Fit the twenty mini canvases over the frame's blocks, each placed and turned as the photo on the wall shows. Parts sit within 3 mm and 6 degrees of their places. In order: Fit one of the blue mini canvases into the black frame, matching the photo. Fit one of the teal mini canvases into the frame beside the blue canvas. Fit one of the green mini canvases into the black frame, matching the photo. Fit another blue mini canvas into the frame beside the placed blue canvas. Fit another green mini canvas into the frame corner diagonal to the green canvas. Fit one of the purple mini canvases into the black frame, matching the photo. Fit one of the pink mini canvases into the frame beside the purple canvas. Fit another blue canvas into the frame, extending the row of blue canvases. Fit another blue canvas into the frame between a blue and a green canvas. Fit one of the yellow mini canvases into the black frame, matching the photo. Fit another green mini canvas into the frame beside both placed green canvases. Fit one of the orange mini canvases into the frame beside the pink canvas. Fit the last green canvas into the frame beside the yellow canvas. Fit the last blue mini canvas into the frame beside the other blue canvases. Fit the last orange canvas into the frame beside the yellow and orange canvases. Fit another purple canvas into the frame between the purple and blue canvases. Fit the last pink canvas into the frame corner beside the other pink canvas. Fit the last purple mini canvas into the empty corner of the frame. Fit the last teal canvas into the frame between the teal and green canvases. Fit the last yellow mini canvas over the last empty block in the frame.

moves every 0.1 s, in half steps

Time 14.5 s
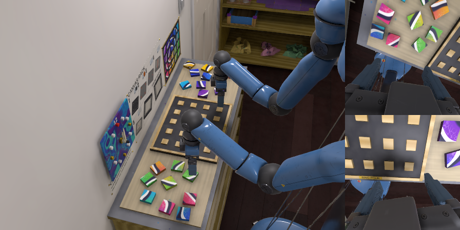C544 R540793572500600500505500600094e594751516 L503773462500600500505500600094e566739418

hold
B501497498
B504488494
B508476487
B511465481
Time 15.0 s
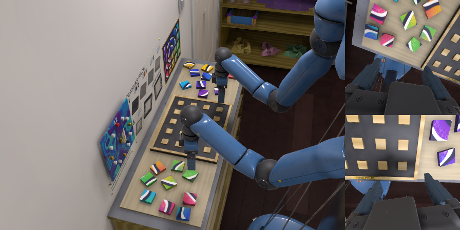C544 R542791579500600501508499600094e594751522 L503773471500600501508499600094e564739424

B514455476
B516447472
B518442469
B518440468
B518440468
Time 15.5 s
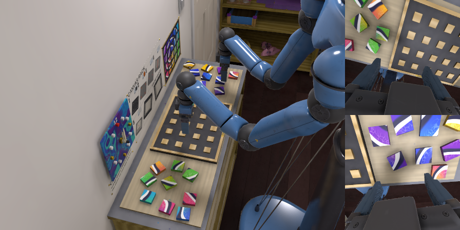C544 R551793622500600500519500598094e597751555 L500774519500600500519500598094e556739462

L503498496 B517443469
B516448471
B514454475
R501496496 B511462480
B508472485
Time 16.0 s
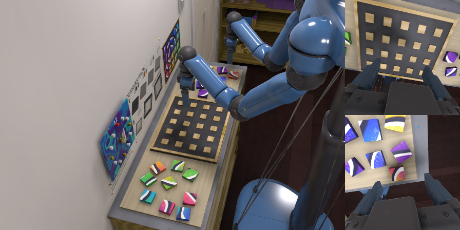C544 R563793656500600499528501596094e603751586 L502774558500600499529501596094e553739497

B505484491
hold
hold
hold
hold
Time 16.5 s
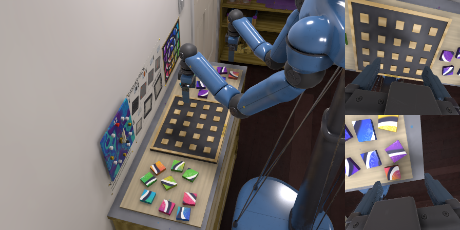C544 R564792657500600500529500596094e604751590 L503773559500600500529500596094e552739503

hold
hold
R501504504 L501502504 B500500500
R500510500e500512500 L500510498e500512500
R499524494e500528500 L499526494e500528500
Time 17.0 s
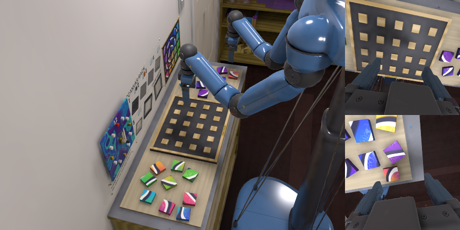C544 R564795658500600500529500596094e604752590 L503775561500600500529500596094e552740502

R499538494e500540500 L499540494e500540500
R500550500e500542498 L500550500e502544498
R501552504e500542498 L501552504e502542498
R501546504e500540500 L501544504e500540500
R500538500e500540500 L500536500e500540500
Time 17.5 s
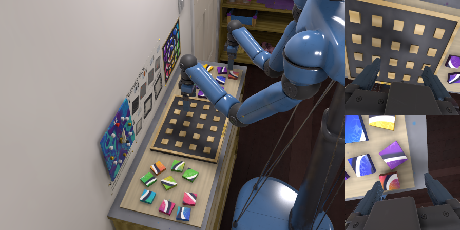C544 R564807658500600500529500596094e604763590 L503787560500600500529500596094e553751502

R500536498e500540500 L500536498e500540500
R500530498e500540500 L500532498e500538502
R500518498e500532502 L500520498e497530504
hold
hold
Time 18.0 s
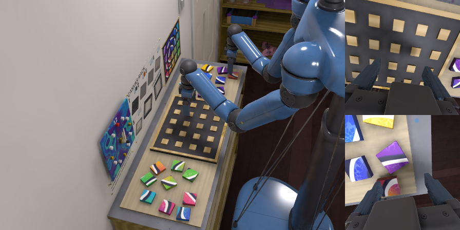C544 R564813658500600500529500596094e604772590 L503794560500600500529500596094e552759502

hold
hold
hold
R487494495500500500462 L495506476500500500473
R471490490500502500500 L488512449
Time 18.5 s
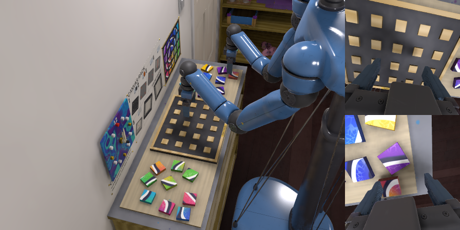C544 R563813657500600500529500596094e603771590 L502794558500600500529500596094e553760501

R456492485 L482520417502498500500
R445496480500502500500 L477526395502498502500
R439498479500504500500 L474530386
R441498480 L474528386500498500500
R440498482500502500500 L474528386498498500500
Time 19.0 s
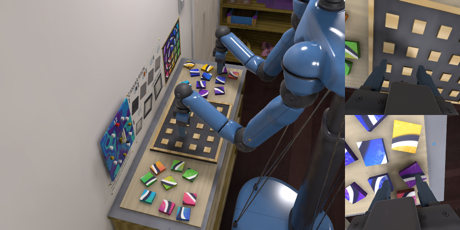C544 R547812652501600500532500595056e597770592 L495802528499600501528499596067e557768485

R440500482500504502500 L476528389496498499500
R440498482 L476528389
R441496480500502500500 L476528389498498500500
R449496481500502500500 L479524402500498500500
R458496485 L482520419500498500500
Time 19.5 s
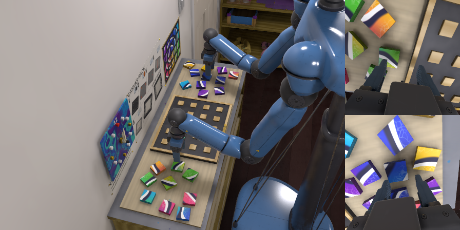C544 R532811647500600500535500594056e589767593 L489809499500600501526499596067e561772472

R471498490500502500500 L489514445
R482498496 L492508468
R492500498 L497502485
hold
hold
hold
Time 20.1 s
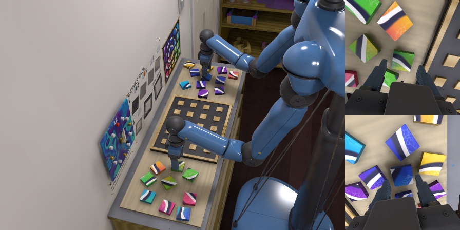C544 R528811646501600500535500594056e587765594 L487811493500600500526500597067e561772470

R500512500
R500528502
R502536502
R502534500
R500524500
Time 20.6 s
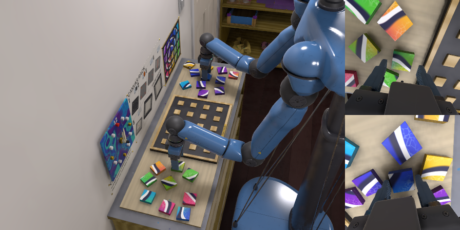C544 R528818646501600500535500594056e587766593 L487811493500600500526500597067e561772470

R500514498500500502491
hold
hold
R500500500502500500493
hold
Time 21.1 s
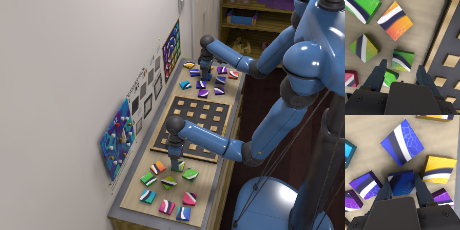C544 R528820646500600500535500594051e588766593 L487811493500600500526500597067e561772470

hold
R500498500
R500490500
R500480500
R500472500
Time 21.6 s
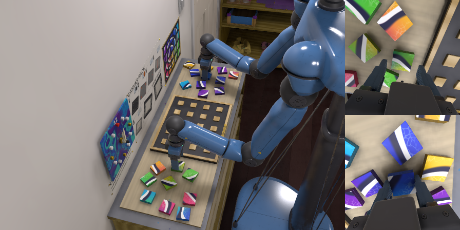C544 R528817646500600500535500594051e588766593 L487811493500600500526500597067e561772470

R498470498498498500500
R488470479498486500500
R474476456500472498500
R460486428500454500500
R448492408500440500500
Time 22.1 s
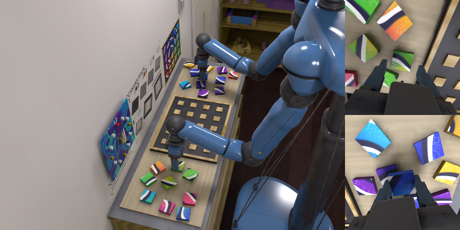C544 R521811634500600500509500600051e586766590 L487811493500600500526500597067e561772470

R443496400500434500500
R443498400500434500500
R443500400498434502500
R441500400498434502500
R441500400500434502500
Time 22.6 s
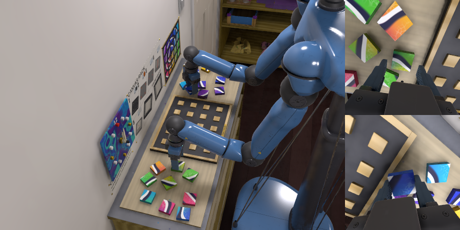C544 R505811607500600500448500585051e580766581 L487811493500600500526500597067e561772470

R443500400500434500500
R443498400498434500500
R444498403498436502500
R450500414500442502500
R459500430500452502500
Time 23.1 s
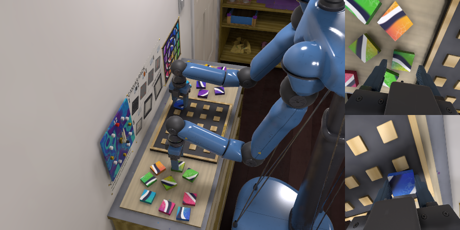C544 R490811581500600500409500541051e570762572 L487811493500600500526500597067e561772470

R473498452498468500500
R484498470498480500500
R493498486
hold
hold
hold
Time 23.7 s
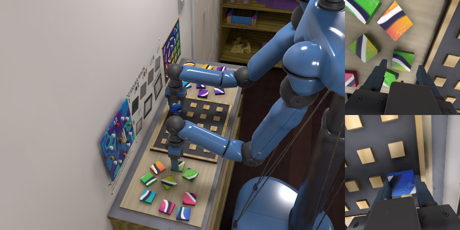C544 R487811576500600499404500529051e566759570 L487811493500600500526500597067e561772470

hold
R500510502
R500522502
R500524500
R500520500
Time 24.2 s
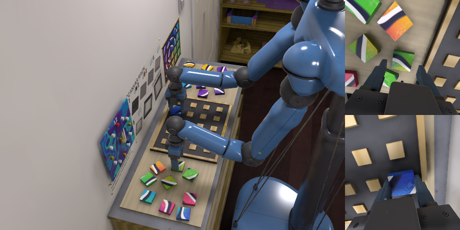C544 R487815576500600499404501529051e566759570 L487811493500600500526500597067e561772470

R500514500
R500510500
hold
hold
R500500500500500500510
R500500500500500500506
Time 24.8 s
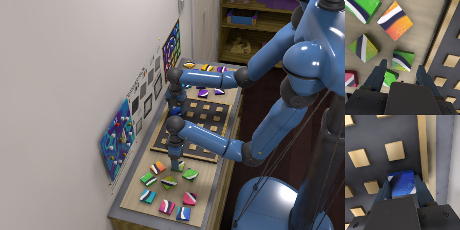C544 R487817576500600499404501529051e566759570 L487811493500600500526500597067e561772470

L500500500
hold
hold
R502492500
R502482500
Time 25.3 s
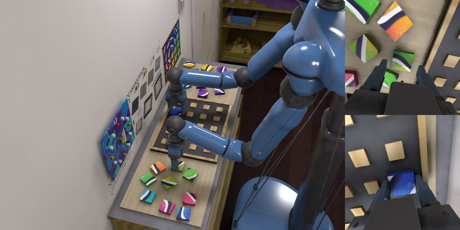C544 R487816576500600499404501529057e566759570 L487811493500600500526500597067e561772470

R500476500
R501474504500502500511
R505480524500510500500
R510490549500522500500
R516496579500538500500
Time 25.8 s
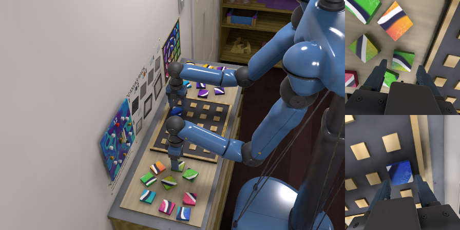C544 R488811581500600499407500537064e567760572 L487811492500600500526500597067e561772470

R522498603500548500500
R524500611500552500500
R522500611502554500500
R522500611502554500500
R523500609500552500500
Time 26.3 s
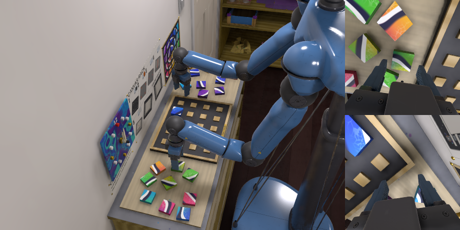C544 R494811611499600499436500577068e569759583 L487811493500600500526500597067e561772470

R519498596500544500500
R516498579502536498500
R511500553502526498500
R506498532500516500500
R503498515500508500500
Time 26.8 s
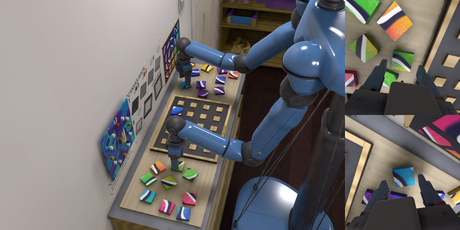C544 R498811630500600499463500593068e568756592 L487811493500600500526500597067e561772470

R501498504
hold
hold
R500514498
R500530498
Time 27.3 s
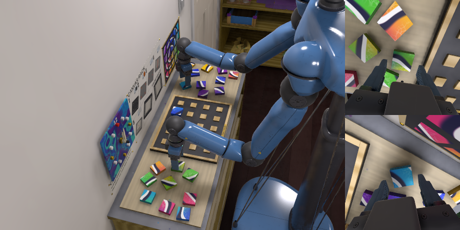C544 R498813630500600500464500593068e569756592 L487811493500600500526500597067e561772470

R500536498
R500532500
R500524500
R500514500500500500479
R500506500
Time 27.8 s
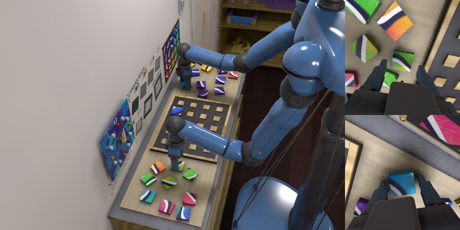C544 R498820630500600500463500593068e568756592 L487811493500600500526500597067e561772470

hold
hold
hold
hold
R500496500
R500488500500500500494
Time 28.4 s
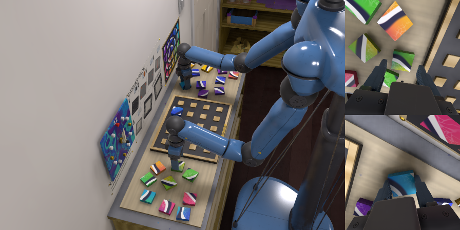C544 R498820630500600500463500593051e568756592 L487811493500600500526500597067e561772470

R500480500
R500474498
R501470496500502500500
R498472479500510500500
R493476456500522500500
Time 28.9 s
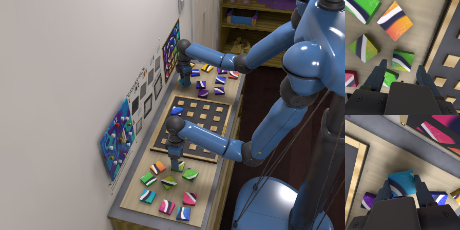C544 R498813628500600500467500594051e569757591 L487811493500600500526500597067e561772470

R489484426500536500500
R484492407500546500500
R484498399500550500500
R484498401500550500500
R487500414498544500500
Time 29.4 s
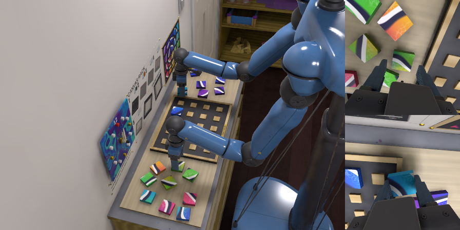C544 R494811604500600501508499600051e570760580 L487811492500600500526500597067e561772470

R490500429498536500500
R492500449498526502500
R494500470500516502500
R497500487500508500500
hold
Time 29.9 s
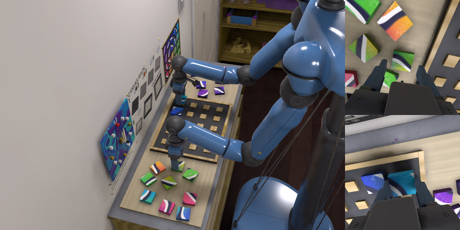C544 R492811592500600500529500596051e570761575 L487811493500600500526500597067e561772470

hold
hold
R502510500 L500514500
R502520500 L500528500
R502524500 L500536500
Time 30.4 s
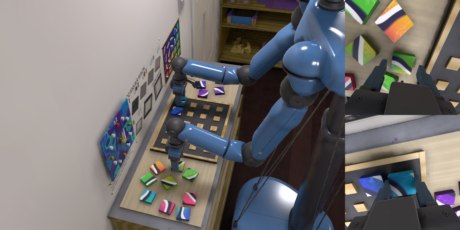C544 R492814592500600500529500596051e570761575 L487815493500600500526500597067e562772470

R500520500 L500534500
R500516500 L500524500
R500510498500500500510 L500514500500500500480
R500504498500500500506
hold
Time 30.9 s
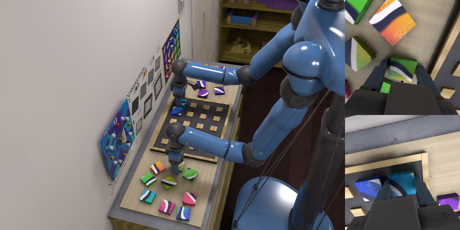C544 R492817592500600500529500596051e570761575 L487820493500600500526500597067e563773469

hold
hold
hold
L500500500500500500494
L500500500500500500494
L500498500
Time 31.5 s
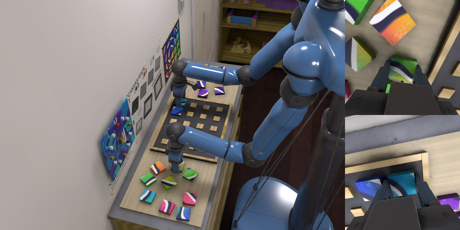C544 R492817592500600500529500596057e570761575 L487820493500600500526500597050e563773469

R500490500 L500490500
R500482500 L500480500
R500476500 L502474500
R503474505500498500504 L503470505500502500500
R506480520500496500500 L510470522500514500500
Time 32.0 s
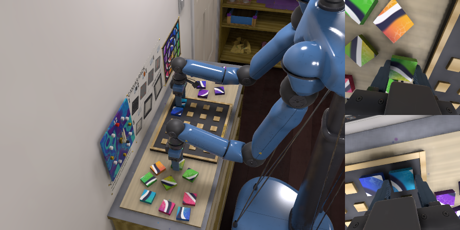C544 R492812592500600500528500596057e570761575 L487815493500600500527500596050e562772470

R512490539500492500500 L519474545500528500500
R519496565500488500500 L532484574500546500500
R525498585500486500500 L541494596500558500500
R530498592500484500500 L546498603500564500500
R530498592500482500500 L546498603500566500500
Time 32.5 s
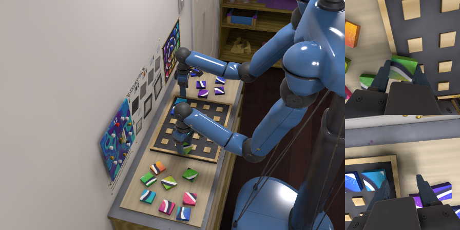C544 R497811610500600500517500598061e572761582 L496811514500600499566501575050e564772475

R529500590500482500500 L544500603500564498500
R527500589500484500500 L544500603502564498500
R527498589502484500500 L544500603502564500500
R528498592502484500500 L544500603500564500500
R530500592500484500500 L544498603500564500500
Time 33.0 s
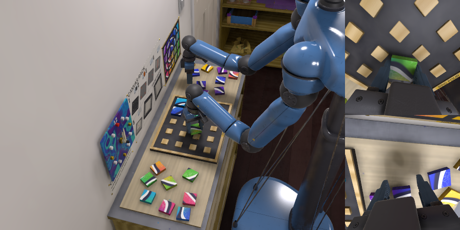C544 R505811635499600500501500600061e573759593 L509811542500600499597501523050e563770487

R527498589500484500500 L543498601502564500500
R525500577502486500500 L539498590502556498500
R520498563502488500500 L532498574502546498500
R513498544500492498500 L522500550500532500500
R509498526500494498500 L512500529500520500500
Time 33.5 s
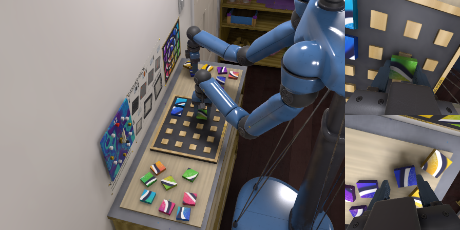C544 R511811654499600500489500599061e573754604 L518811563500600500597500477050e562765499

R504498511502498500500 L505498513
hold
R500500498
hold
hold
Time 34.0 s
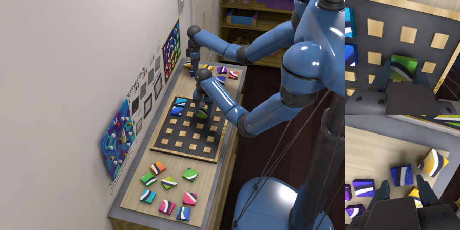C544 R512811656500600500488500599061e573754604 L519811566500600500596500471050e562764500

hold
R500514500 L500510500
R500528500 L500522500
R500534500 L500524500
R500532500 L500520500
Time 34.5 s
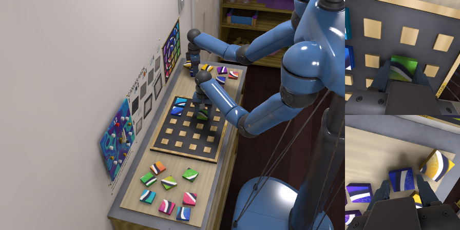C544 R512817656500600500488500599061e573753604 L519815566500600500596500472050e562764500

R500524500 L500514500
R500514498 L500510500
hold
R500502498
R500500500
hold
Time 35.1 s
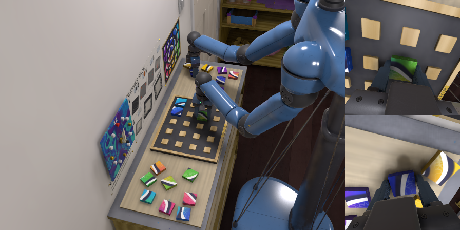C544 R512820656500600500488500599061e573753604 L519817566500600500596500472050e563764499

R500498500500500500486 L500502498500502500510
R500500500 L500502498500502500506
L500502498500500500500
hold
hold
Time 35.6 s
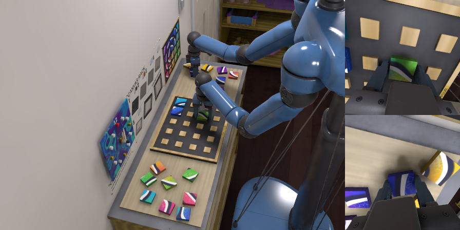C544 R512820656500600500488500599051e573753604 L519817566500600500596500471060e563765499

hold
R500496500 L502496500
R502488500500500500494 L502490500
R502480500 L500482500
R500474500 L500476500
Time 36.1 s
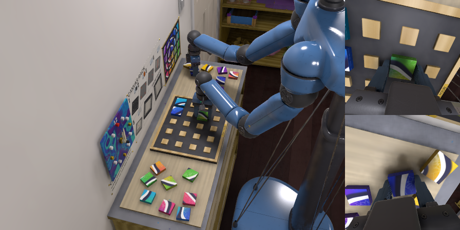C544 R512818656500600500488500599051e573753604 L519815566500600500596500471056e563765499

R499470496500502500500 L499474496500498500511
R491470474500514500500 L497482477500490500500
R485476446500530500500 L491490453500480500500
R475484415500548500500 L485496425500468500500
R467492391498562500500 L479498404500460500500
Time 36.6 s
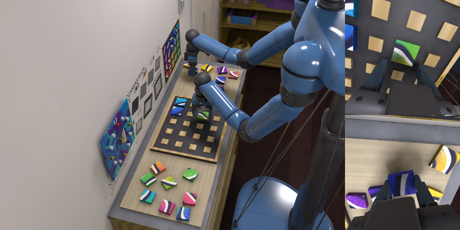C544 R508811645499600501510500600051e573757598 L517811557500600500599500486067e564768493

R465496381498570500500 L479498394500456500500
R465498381500570500500 L479500394500456500500
R465500383500570500500 L479500396498456500500
R465500383498570500500 L478500397498454500500
R463500384498570502500 L478500397498454500500
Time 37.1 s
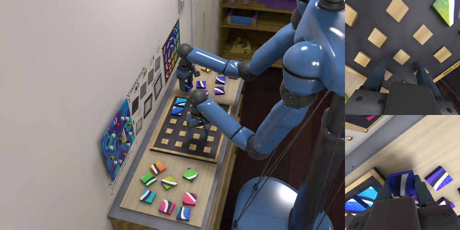C544 R498811613500600501569499573051e572761583 L511811528500600500596500528067e569773477

R463500382500572502500 L479500396500456500500
R465500381500572500500 L479500394500456500500
R465500383498570500500 L479500396498456500500
R463500382498570502500 L477500395498456500500
R464498386500570502500 L478500397498456500500
